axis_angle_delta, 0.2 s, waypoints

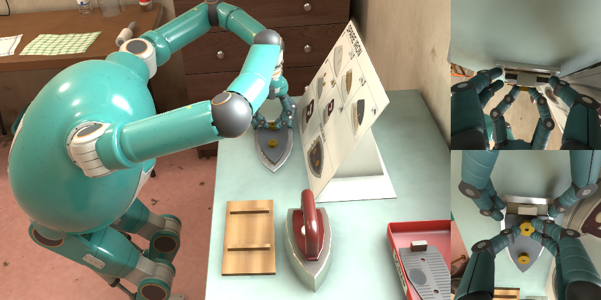R 490 19 45, 0 -1 -100, 99 11 0, 15, tips 0 -17 145, 12 16 146, -12 15 146. L 491 50 25, -4 -79 -61, 100 -1 -7, 76, tips 0 47 145, 12 -46 147, -12 -46 147. Base. Camera 495 -1163 830, -10 80 -59, 99 5 -9

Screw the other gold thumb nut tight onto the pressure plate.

right position: 0.2 0.2 -0.2; rotation: 0.00 0.00 -1.00 54.2; gripper: 0.1; thumb: 0.0 1.5 -0.6; index: 0.0 -1.0 -0.3; middle: 0.0 -0.9 -0.3
left position: -0.1 0.1 -0.9; rotation: 0.51 0.84 -0.18 1.8; gripper: 7.5; thumb: 0.0 0.0 -0.1; index: 0.0 0.2 0.0; middle: 0.0 0.1 0.0
base: 0.1 0.0 0.0
